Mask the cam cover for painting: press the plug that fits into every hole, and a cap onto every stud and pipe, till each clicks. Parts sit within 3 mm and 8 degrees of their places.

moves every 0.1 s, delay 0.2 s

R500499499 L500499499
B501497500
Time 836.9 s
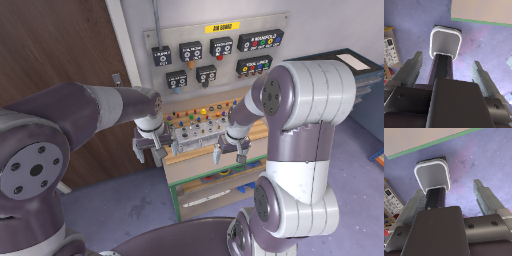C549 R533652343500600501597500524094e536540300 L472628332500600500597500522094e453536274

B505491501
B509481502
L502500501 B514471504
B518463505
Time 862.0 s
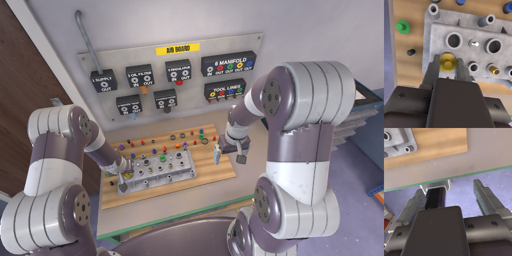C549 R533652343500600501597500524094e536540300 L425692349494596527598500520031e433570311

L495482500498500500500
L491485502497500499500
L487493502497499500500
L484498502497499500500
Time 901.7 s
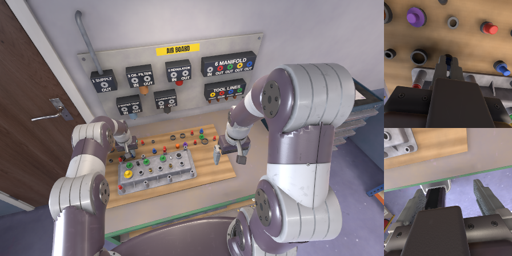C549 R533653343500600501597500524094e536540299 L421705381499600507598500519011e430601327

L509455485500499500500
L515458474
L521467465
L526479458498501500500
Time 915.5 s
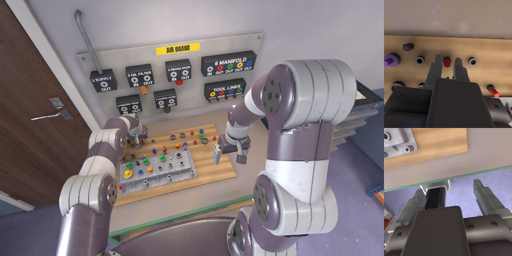C549 R533652343500600501597500524094e536539300 L430704402497596527600500510025e437609328

hold
L500499499501500500475
L500499499
L500499499500500500500
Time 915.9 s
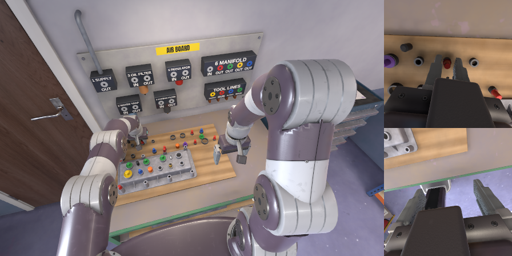C549 R533652343500600501597500524094e536539300 L430705401497596527600500510025e437611328

hold
L500497499
L500489498
L500479497500499500500
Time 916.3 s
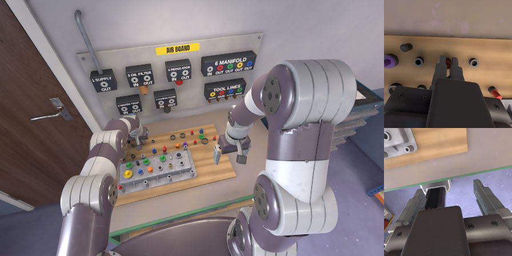C549 R533652343500600501597500524094e536539300 L430705402497596527600500510011e437610328

L503468489500498500500
L506464478500497500500
L509470464499497500500
L511481455499498500500
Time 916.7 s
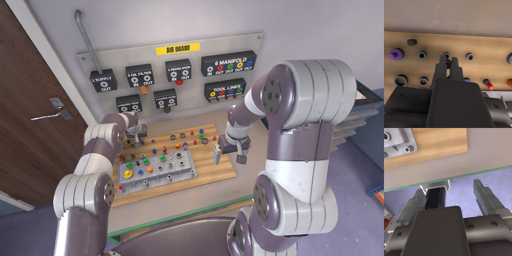C549 R533652343500600501597500524094e536539300 L431695399497596528599500512011e438602326

L511491453499498500500
L510498457499498500500
L508503469499498500500
L505506482
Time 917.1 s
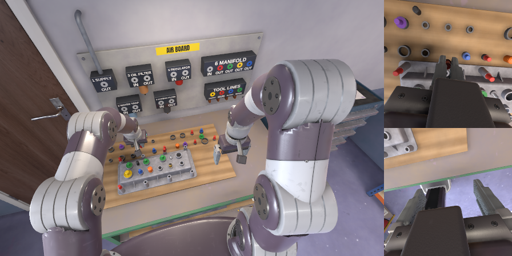C549 R533652343500600501597500524094e536539300 L435688384496596528599500515011e440583320

L502505492
L500501497
hold
hold
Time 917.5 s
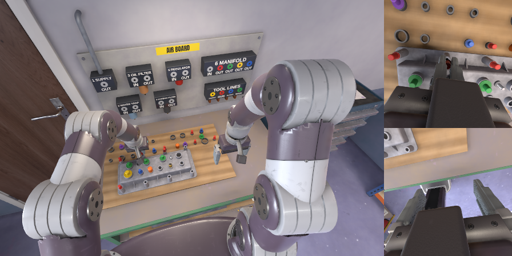C549 R533652343500600501597500524094e536539300 L437690376495596527599500517011e442579317

L500502499
L500505499
L500507499
L500508499
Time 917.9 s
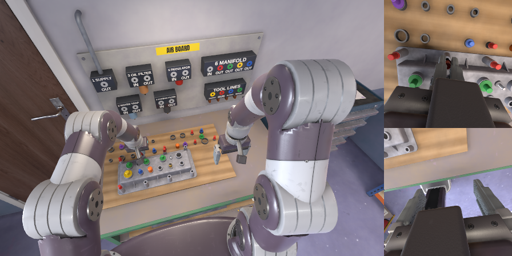C549 R533652343500600501597500524094e536539300 L437691375495596527599500517011e442580317

L500510499
L500511499
L500514499
L500517499
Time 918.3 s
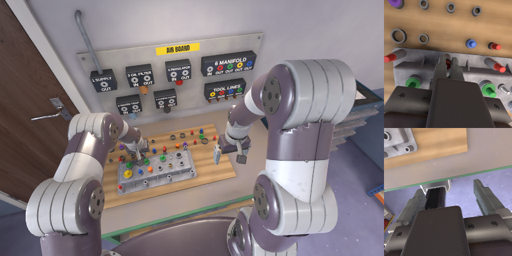C549 R533652343500600501597500524094e536539300 L437694376495596527599500517011e442582318

L500516499
hold
hold
L500505499
L500499499
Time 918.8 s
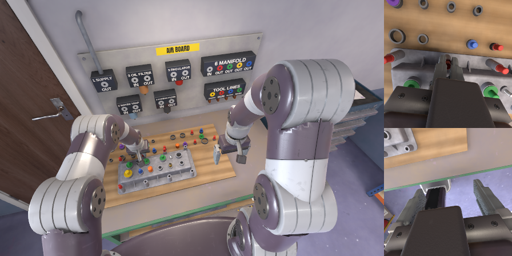C549 R533652344500600501597500524094e536539302 L437696377495596529599500517011e441585320

L500498499
hold
hold
hold
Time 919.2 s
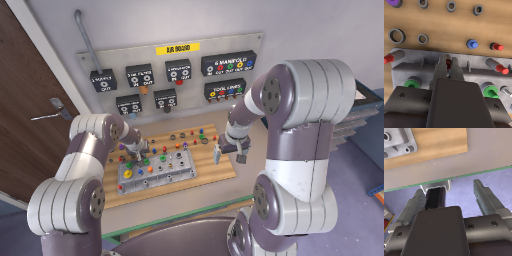C549 R533652343500600500597500524094e536539300 L437696375495596527599500517011e442584318

hold
L500498499500500500514
hold
hold
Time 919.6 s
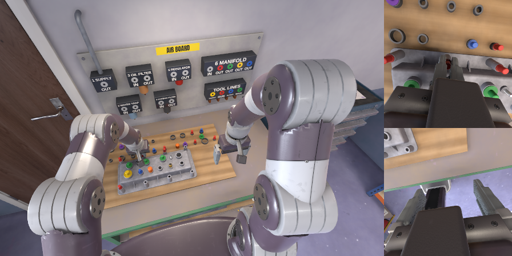C549 R533652343500600501597500524094e536539300 L437696375495596527599500517012e442584318

hold
L500498499
L500489499
L497480502501500500503
L486480514501498500500
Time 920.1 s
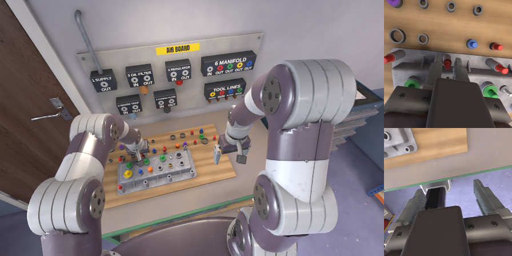C549 R533652343500600501597500524094e536539300 L437696375495596527599500517025e442583318

L473486528502497500500
L466494536502497500500
L464499538502497500500
L464504537502497500500
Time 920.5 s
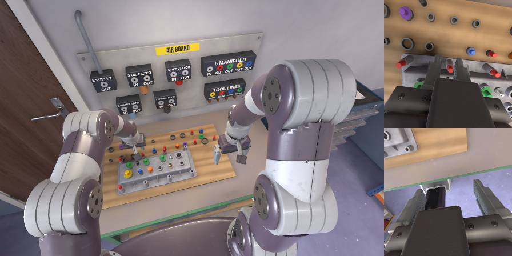C549 R533652343500600501597500524094e536539301 L433689380495596528598500518028e439581319

L465508536503498501500
L469516532503499501500
L474523526503499501500
L484523516503500501500
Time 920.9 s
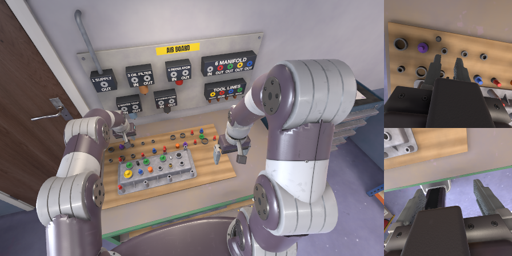C549 R533652343500600501597500524094e536539300 L417690397494595530597499522028e431594324

L493518506
L499510501
L501503499
hold
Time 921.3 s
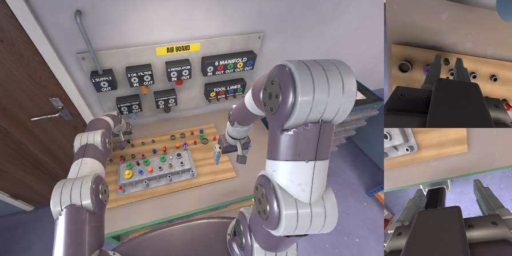C549 R533652343500600501597500524094e537539300 L410699404493594533597500523028e428610326

hold
L500505499
L500510499
L500512499
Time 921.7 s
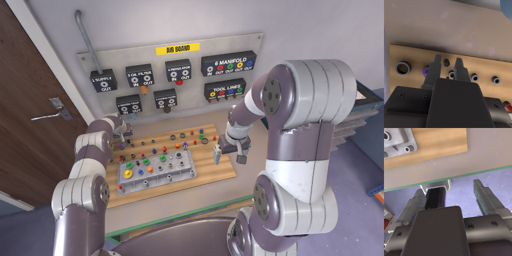C549 R533652343500600501597500524094e536539300 L410700405492594533597500523028e427611326

L500510499
L501506498
hold
L500499499
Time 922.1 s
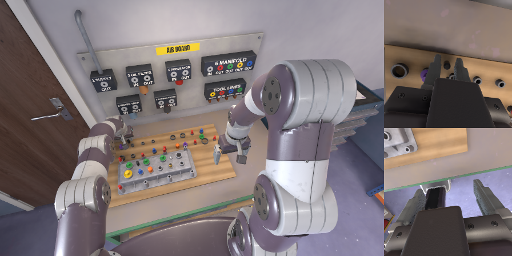C549 R533652343500600501597500524094e536539300 L410705405492594533597500523028e427616326

L500499499500500500472
hold
hold
hold
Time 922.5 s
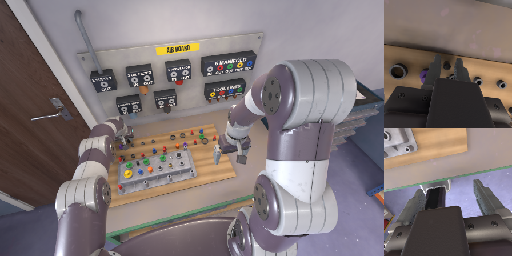C549 R533652343500600501597500524094e536539300 L410705405492594533597500523019e427616326

L500497498
L501487498
L504475497
L515464492500502500500
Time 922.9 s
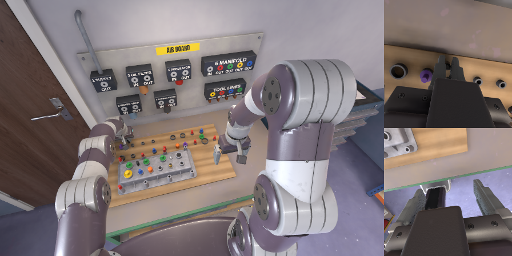C549 R533652343500600501597500524094e536539300 L410705405492594533597500523013e427616326

L528460484500505500500
L540465478500507500500
L547474474499508500500
L550483473499509500500
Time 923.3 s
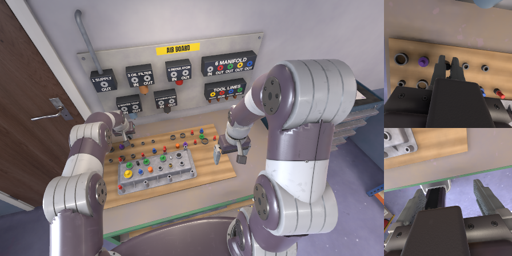C549 R533652343500600501597500524094e536539300 L418691401494594535598500518013e431599325

L552488473499510499500
L552492473499511499500
L553493472499511500500
L554496471499511500500
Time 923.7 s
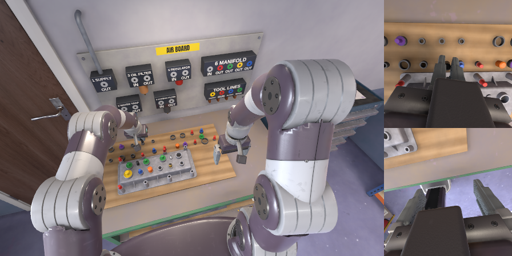C549 R533652343500600501597500524094e536539300 L438684390498594535600500505013e440583320

L553497472499512499500
L551499473499512499500
L547500475500512500500
L535503481500509500500
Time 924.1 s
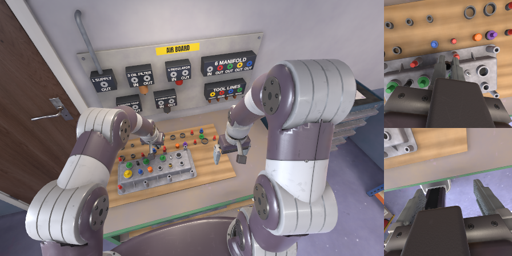C549 R533652343500600501597500524094e536539300 L458682381503594535600500491013e451575315

L522505489500505499500
L510505494
L503502497500501500500
L500499499500501500500
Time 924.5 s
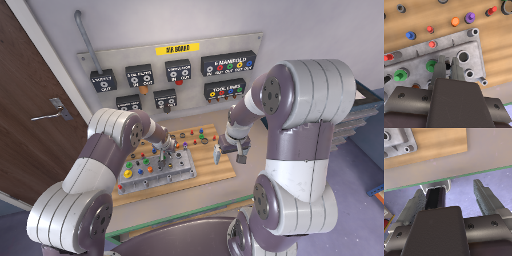C549 R533652343500600501597500524094e536539300 L472683373507594534598500479013e459574312

hold
hold
L500503498
L500506498
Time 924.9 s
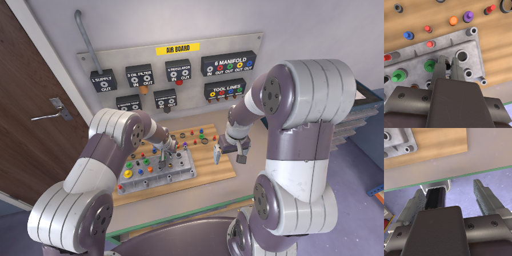C549 R533652343500600501597500524094e536539300 L474684373508594533597500478013e459574312

L500507499
L500508499
L500511499
L499515499
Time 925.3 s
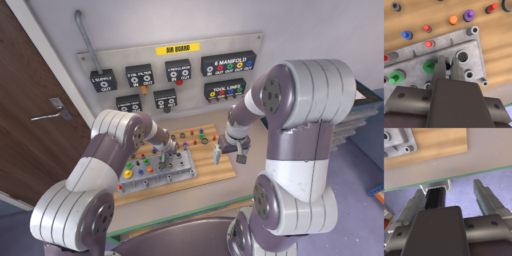C549 R533652343500600501597500524094e536539300 L474687373508594533597500478013e460576313

L500517499
L500515498
L500511498
hold
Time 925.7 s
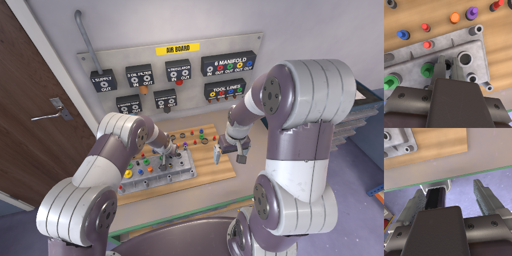C549 R533652343500600501597500524094e536539300 L474692373508594534598500478013e460580315

hold
L500505498
L500500498
L500498498
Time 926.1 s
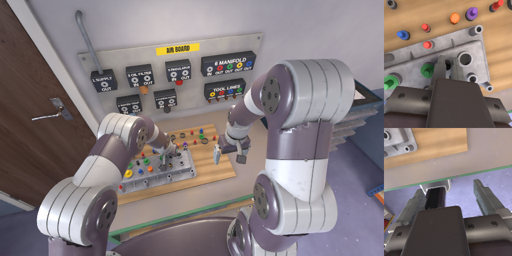C549 R533652344500600501597500524094e536539302 L474692374508593535598500478013e460580316

hold
hold
hold
hold
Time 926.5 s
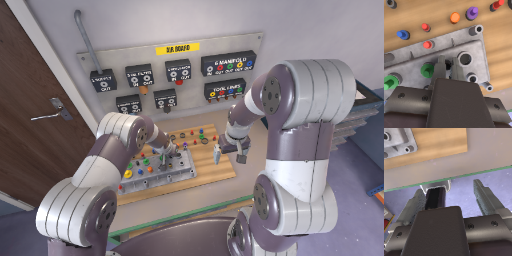C549 R533652343500600501597500524094e536539300 L474691373508594534598500478013e460579314

L500498498499500500510
L500498498500500500509
hold
hold
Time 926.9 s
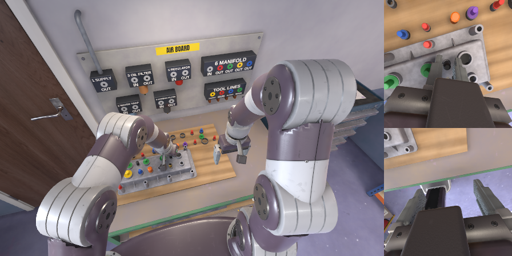C549 R533652343500600501597500524094e536539300 L474692372507594533598500478023e460580314

L499494500499500500503
L497485500499499500500
L487482507497497500500
L471488517494493501500
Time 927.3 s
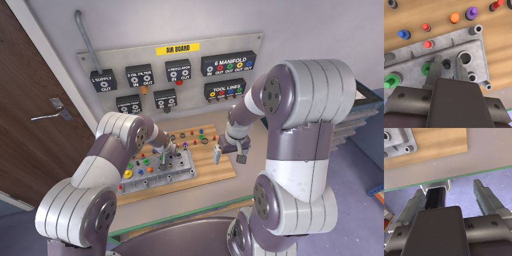C549 R533652343500600501597500524094e536539300 L473690373507594533598500478025e460579314

L460496525493490501500
L455505527492490501500
L458514525492491501500
L466524520492493501500
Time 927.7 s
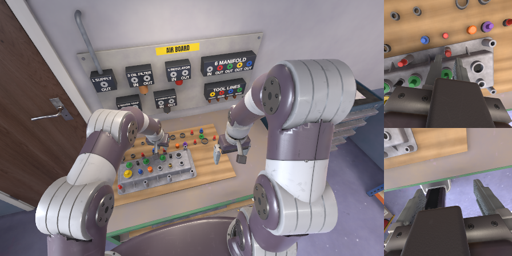C549 R533652343500600501597500524094e536539300 L461686381504597526599499489025e454579317

L477528513494495501500
L489525506496497501500
L497516501
L500507499
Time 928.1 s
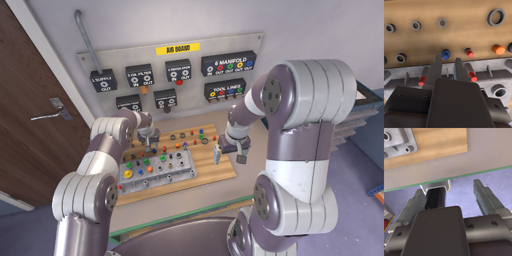C549 R533652343500600501597500524094e536539300 L449695388501599516600499497025e447593324

hold
hold
hold
L500505498
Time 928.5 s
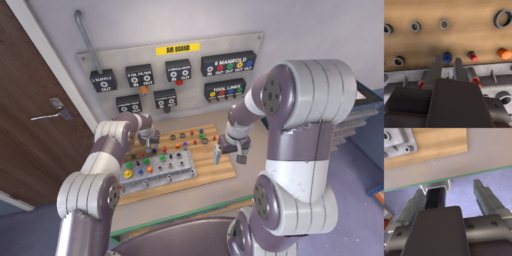C549 R533652343500600501597500524094e536539300 L448699388500599514600500498025e447598326

L501512497
L501514497
L500512499
hold
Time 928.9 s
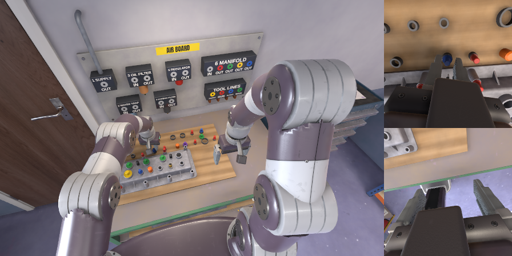C549 R533652343500600501597500524094e536539300 L449702388500599514600500498025e447600326

L499502499
hold
L500499498500500500475
hold
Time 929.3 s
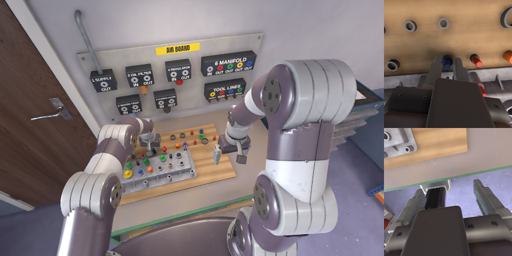C549 R533652343500600501597500524094e536539300 L448705388500599514600500498025e447602327

L500499499
hold
L500498499
L500490499
L500480498
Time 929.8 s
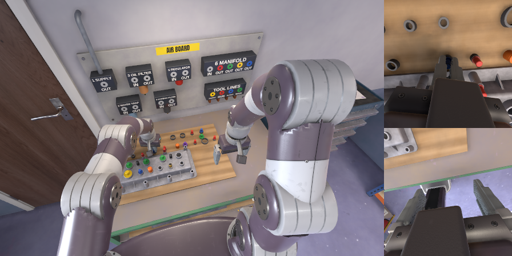C549 R533652343500600501597500524094e536539300 L449705388500599514600500498011e447602327

L502467492500499500500
L506461484
L511463473
L514472463
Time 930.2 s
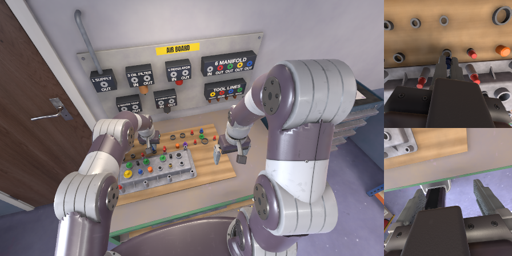C549 R533652343500600501597500524094e536539300 L449698387500599515600500499011e447595325

L516482457499501500500
L518491454499502500500
L518497455499502500500
L516500459499502500500
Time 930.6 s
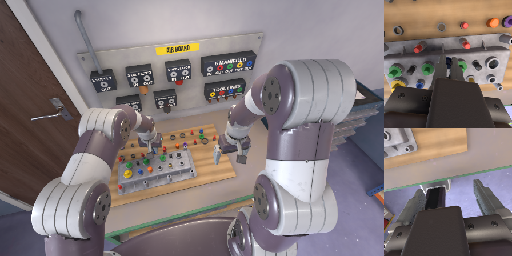C549 R533652343500600501597500524094e536539300 L455685371500599515600500498011e450578317

L511503471
L506505483
L502504492
hold
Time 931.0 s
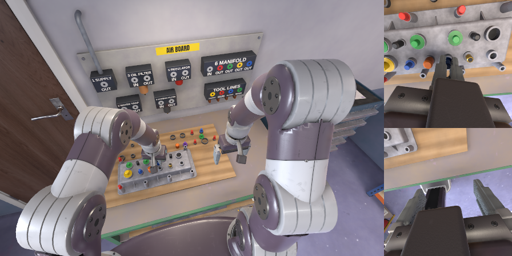C549 R533652343500600501597500524094e536539301 L461686358500599515600500496011e454571311

hold
hold
L500503498
L500506498
L500508499
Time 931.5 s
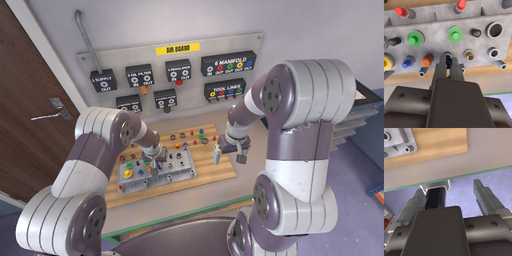C549 R533652343500600501597500524094e536539300 L461686356500599514600500496011e455571310

L500508500
L500509499
L500511498
L500515499
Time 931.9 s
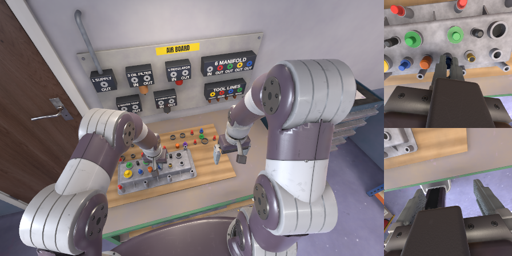C549 R533652343500600501597500524094e536539300 L462689356500599514600500496011e455573312

L500517499
L500516499
hold
hold
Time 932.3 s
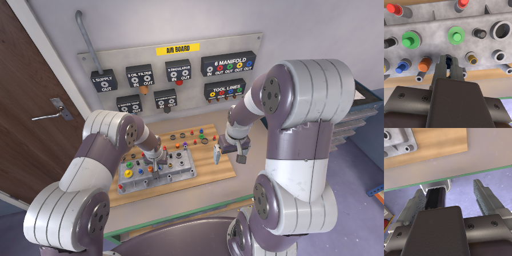C549 R533652344500600501597500524094e536539302 L461693357500599515600501496011e455576314

hold
L500505499
L500499499
L500498499
hold
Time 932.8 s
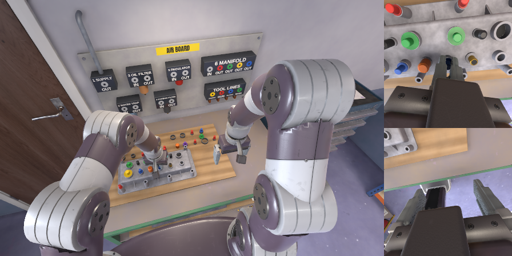C549 R533652344500600501597500524094e536539301 L461693357500599515600500496011e455576314

hold
L500498499500500500514
hold
hold
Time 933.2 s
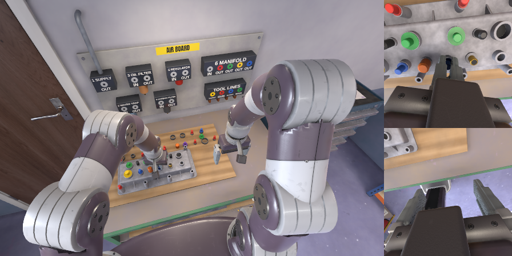C549 R533652343500600501597500524094e536539300 L462693356500599514600500496011e455575313

hold
R500501500500500500460 L499498499
R499508506501501500460 L499488498
R499517515503501500460 L497476496499500500540
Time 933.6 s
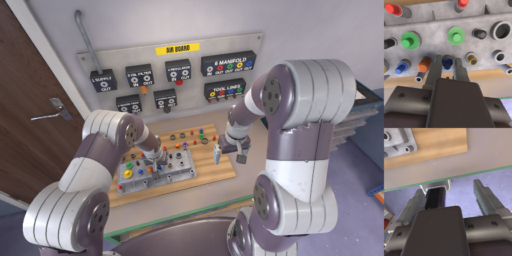C549 R533652343500600501597500524094e536539300 L462692356500599514600500496025e455575313

R498524529504501501471 L486468489498498500540
R498527541504502501500 L473466480497495500540
R497527548504502501500 L462472472497492500529
R497526549505502500500 L457480468497490500500
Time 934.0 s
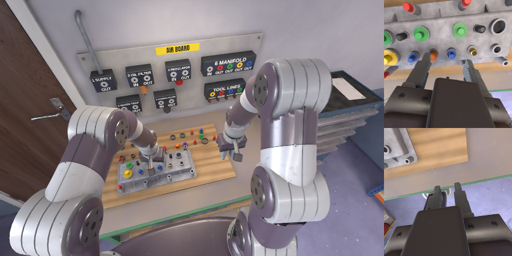C549 R532660352499600504598500522026e536544309 L458682354500599513600500498080e453568309

R497526550505501500500 L454487466496488500500
R497526551505501501500 L453491465496487500500
R498526551505502501500 L453493465496486500500
R498526550506502501500 L453495465497485500500
